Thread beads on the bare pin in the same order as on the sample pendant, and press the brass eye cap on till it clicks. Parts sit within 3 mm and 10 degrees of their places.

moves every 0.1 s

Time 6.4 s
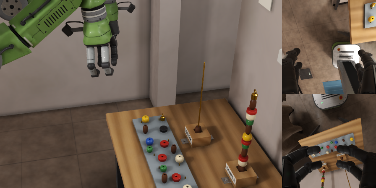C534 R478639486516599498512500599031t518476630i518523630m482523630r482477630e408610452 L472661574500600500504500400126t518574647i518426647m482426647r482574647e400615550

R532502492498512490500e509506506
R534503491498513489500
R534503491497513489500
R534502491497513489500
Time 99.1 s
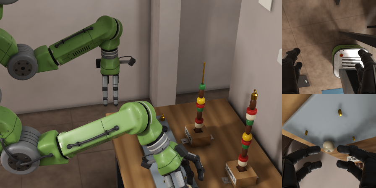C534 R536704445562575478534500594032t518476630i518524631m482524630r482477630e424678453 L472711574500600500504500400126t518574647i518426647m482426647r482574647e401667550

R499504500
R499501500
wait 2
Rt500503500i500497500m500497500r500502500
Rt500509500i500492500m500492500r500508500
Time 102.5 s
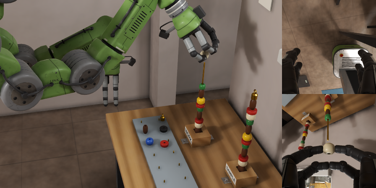C534 R549636505563576482526501596018t518483630i518517631m482507626r482493626e460639485 L472711574500600500504500400126t518574647i518426647m482426647r482574647e401667550

hold
hold
hold
hold
hold
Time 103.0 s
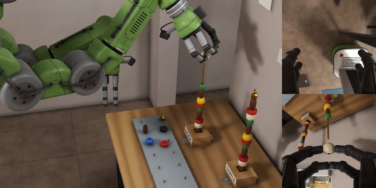C534 R549636505563576483526500597018t518483630i518517631m482507626r482493626e460639485 L472711574500600500504500400126t518574647i518426647m482426647r482574647e401667550

R500500498
hold
hold
hold
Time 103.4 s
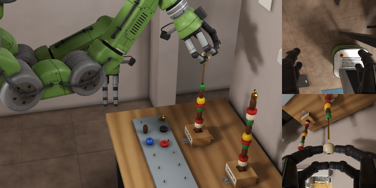C534 R550636504563576483526500597018t518483630i518517631m482507626r482493626e461639485 L472711574500600500504500400126t518574647i518426647m482426647r482574647e401667550

R498504499 Le503505501
R498508499
R498508499
R499505499
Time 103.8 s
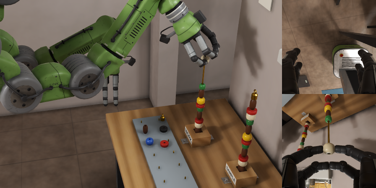C534 R549639504563576483526500597018t518483630i518517631m482507626r482493626e460642484 L472711574500600500504500400126t518574647i518426647m482426647r482574647e401669550

hold
hold
R498500499
hold
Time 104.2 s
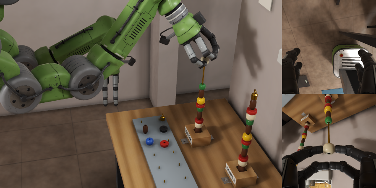C534 R549640504563576483526500597018t518483630i518517631m482507626r482493626e460642484 L472711574500600500504500400126t518574647i518426647m482426647r482574647e401669550

R499501499
R499505499
R499512499
R499521499
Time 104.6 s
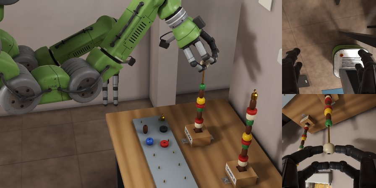C534 R549644504563576483526500597018t518483630i518517631m482507626r482493626e459644484 L472711574500600500504500400126t518574647i518426647m482426647r482574647e401669550

R499527499
R500527498
R500522499
R499515499
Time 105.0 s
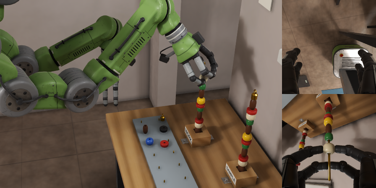C534 R549655504563576483526500597018t518483630i518518631m482507626r482493626e456651482 L472711574500600500504500400126t518574647i518426647m482426647r482574647e401669550

R498508499
hold
R499500499
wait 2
Rt500507496i500489495
Rt500503499i500495499m500499500r500501500
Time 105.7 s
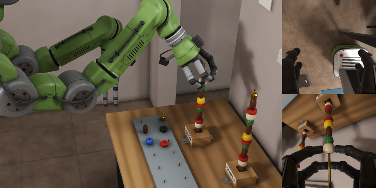C534 R549656504563576483526500597018t518483630i518518631m482507626r482493626e455652481 L472711574500600500504500400126t518574647i518426647m482426647r482574647e401669550

Rt500499500i500500501m500501500r500499500
Rt500499500i500501500
Rt500498499i500501499m500502500r500498500
Rt500498499i500502499m500503500r500497500
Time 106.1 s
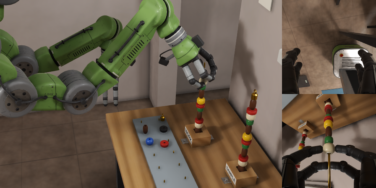C534 R549656504563576483526500597022t518481631i518519631m482508626r482492626e455652481 L472711574500600500504500400126t518574647i518426647m482426647r482574647e401669550

Rt500496499i500504499m500506500r500494500
Rt500493500i500508499m500513502r500487502
Rt500495500i500506500m500513503r500487503
Ri500502500m500510503r500490503
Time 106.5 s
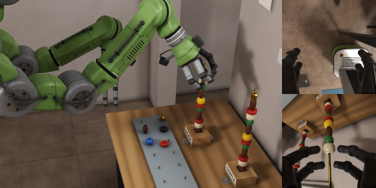C534 R549656504563576483526500597034t518475630i518526630m482519628r482481628e455652481 L472711574500600500504500400126t518574647i518426647m482426647r482574647e401669550

Rt500500501r500495502
hold
Rt500501500r500499501
Rm500501501r500499501
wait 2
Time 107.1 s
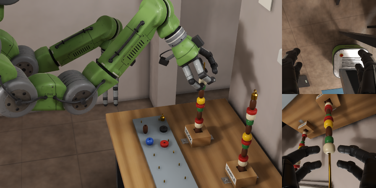C534 R549656504563576483526500597034t518475630i518525630m482524631r482476631e455652481 L472711574500600500504500400126t518574647i518426647m482426647r482574647e401669550

R492499501
R483500504
R472501506
R464504507500499500500
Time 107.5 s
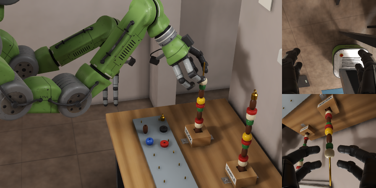C534 R541657506564575483526500597034t518475630i518525630m482525631r482476631e451655481 L472711574500600500504500400126t518574647i518426647m482426647r482574647e401669550

R465516502500497500500
R471530495500495500500
R479539489500493501500
R485543485500492501500
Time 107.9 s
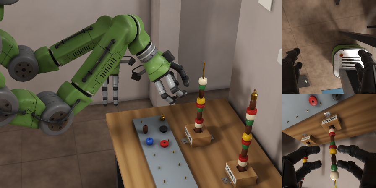C534 R529670504565576489517500599034t518475630i518525630m482525631r482476631e439665475 L472711574500600500504500400126t518574647i518426647m482426647r482574647e401669551

R488544484500492500500
R488544484500492500500
R488541485500492500500
R489537486500493500500
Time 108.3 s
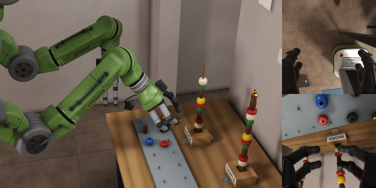C534 R525689498565576497505500600034t518475630i518525630m482525631r482476631e427675464 L472711574500600500504500400126t518574647i518426647m482426647r482574647e401669551

R492528490500495500500
R495518493500496500500
R497509496
hold
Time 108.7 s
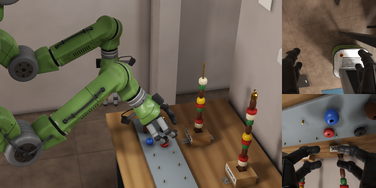C534 R523696495565576500500500600034t518475630i518525630m482525631r482476631e421678459 L472711574500600500504500400126t518574647i518426647m482426647r482574647e401669551

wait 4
R499499500
hold
hold
hold
R500505500
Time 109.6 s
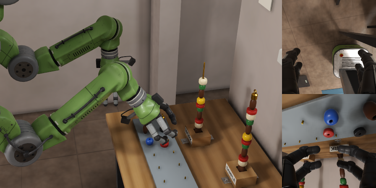C534 R523696496565576500500500600034t518475630i518525630m482525631r482476631e421678459 L472711574500600500504500400126t518574647i518426647m482426647r482574647e401669551

R500512500
R500517500
R499519500
R499515499
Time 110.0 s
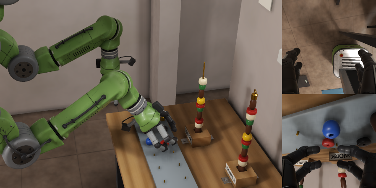C534 R523704496565576500500500600034t518475630i518525630m482525631r482476631e419679459 L472711574500600500504500400126t518574647i518426647m482426647r482574647e401669551

R499510499
R499505499
hold
hold
Rt500506500i500495500m500494500r500506500
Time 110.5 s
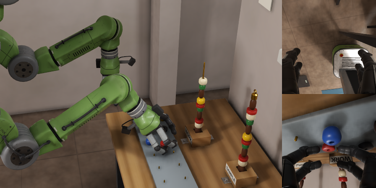C534 R523706496565576500500500600033t518476630i518525630m482524631r482476631e418680458 L472711574500600500504500400126t518574647i518426647m482426647r482574647e401669551

Rt500511500i500489500m500489500r500511500
Rt500501499i500497499m500497498r500503498
Rt500504497i500491496m500492495r500508495
Rt500508495i500485492m500487492r500513492
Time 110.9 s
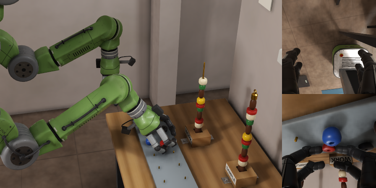C534 R523706496565576500500500600021t518481629i518519629m482515628r482485628e418680458 L472711574500600500504500400126t518574647i518426647m482426647r482574647e401669551

Rt500510495i500485493m500487493r500513493
R499495500t500508498i500490497m500495499r500505499
R499488500t500505498i500493498m500503503r500497503
R501476501t500505498
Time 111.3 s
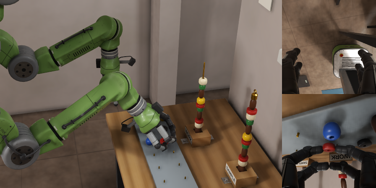C534 R523703496565576500500500600020t518482630i518519630m482509626r482491626e419679458 L472711574500600500504500400126t518574647i518426647m482426647r482574647e401669551

R503464503500502500500i500492497m500502502r500498502
R506455506500504500500t500506497i500491496m500499500r500501500
R508451508500505500500t500507497i500489495m500497499r500503499
R510449510500506500500t500508496i500487494m500496498r500504498
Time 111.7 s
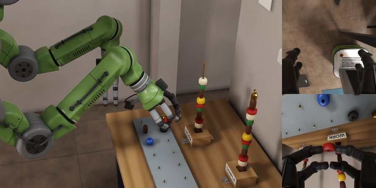C534 R526683498565575496506500600020t518483630i518519630m482508626r482492626e427675464 L472711574500600500504500400126t518574647i518426647m482426647r482574647e401669551

R511449510500506500500t500509495i500486493m500496497r500504497
R511448510500506500500t500507496i500488494m500499499r500501499
R510448510500506500500t500504499i500494498m500505503r500495503
R510448510500506500500m500505503r500495503
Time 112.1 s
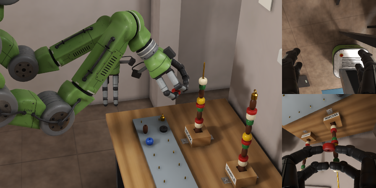C534 R531661503565576490515500599020t518482630i518519630m482509627r482491627e440664474 L472711574500600500504500400126t518574647i518426647m482426647r482574647e401669551

R510449509500506500500t500504498
R512451508500506500500
R515452507500506500500
R520462504500505500500
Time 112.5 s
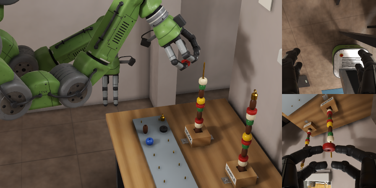C534 R537640507563576484524500597021t518482630i518519630m482511628r482489628e452648483 L472711574500600500504500400126t518574647i518426647m482426647r482574647e401669550

R526476498i500492497m500499499r500501499
R528489494500501499500t500506497i500491495m500497498r500503498
R523498493t500507496i500488494m500495497r500505497
R514501495t500509495i500486493m500494497r500506497
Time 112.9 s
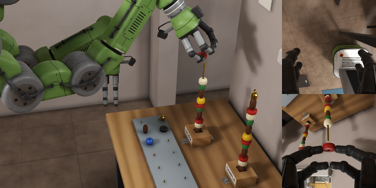C534 R548636505563576483526500596020t518482630i518518630m482508626r482492626e460640485 L472711574500600500504500400126t518574647i518426647m482426647r482574647e401669550

R505501497t500510495i500485493m500494497r500506497
R500500498t500509496i500487494m500497499r500503499
Rt500505498i500493497m500504502r500496502
Rt500504498
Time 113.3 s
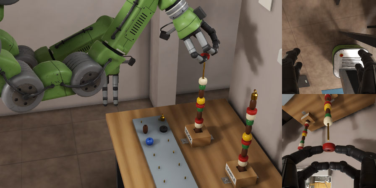C534 R549636505563575483526500597020t518482630i518519630m482508626r482492626e461640485 L472711574500600500504500400126t518574647i518426647m482426647r482574647e401669550

Ri500494498m500504502r500496502
hold
R499500499
Ri500493497
